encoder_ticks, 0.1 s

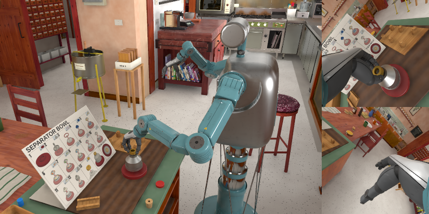R joints 56 37 -31 120 42 -109 44, 486 -219 1130, 0 0 -100, 100 0 0, 96, tips 15 -12 123, 21 106 124, 4 106 125. L joints 15 60 -17 109 49 -60 19, 465 373 941, -1 0 -100, -99 15 1, 29, tips 15 -25 124, 21 -69 125, 3 -68 125. Torso joints 380. Base. Camera -87 1302 1697, 36 -83 -44, -92 -39 -1
2689,2468,1693,3418,2525,809,2552,96,15,-12,123,21,106,124,4,106,125,2216,2728,1850,3285,2604,1368,2262,29,15,-25,124,21,-69,125,3,-68,125,380,0,0,2048

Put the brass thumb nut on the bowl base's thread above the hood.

2688,2469,1692,3418,2524,810,2552,96,15,-12,123,21,106,124,4,106,125,2310,2792,1740,3179,2909,1454,1860,14,16,-42,119,20,-58,122,4,-62,123,381,0,0,2048
